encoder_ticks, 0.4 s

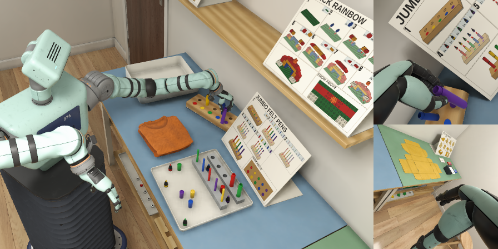R joints 139 71 -104 115 -110 81 -131, 478 -144 1187, 0 0 -100, 100 0 0, 81, tips 13 -10 103, 18 89 104, 3 90 105. L joints 8 58 32 85 66 -97 54, 406 681 936, 0 -1 -100, -68 -73 1, 11, tips 13 -28 104, 19 -54 106, 4 -49 105. Torso joints 246. Base. Camera 1005 -553 2064, -41 62 -67, 81 58 5
3624,2852,867,3352,799,2967,554,81,13,-10,103,18,89,104,3,90,105,2139,2710,2415,3011,2796,944,2660,11,13,-28,104,19,-54,106,4,-49,105,246,0,0,2048

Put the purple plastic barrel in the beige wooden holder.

3625,2853,867,3353,799,2967,554,81,13,-10,103,18,89,104,3,90,105,2236,2766,2392,2760,2743,1074,2514,0,13,-33,103,18,-50,106,4,-47,104,246,0,0,2048
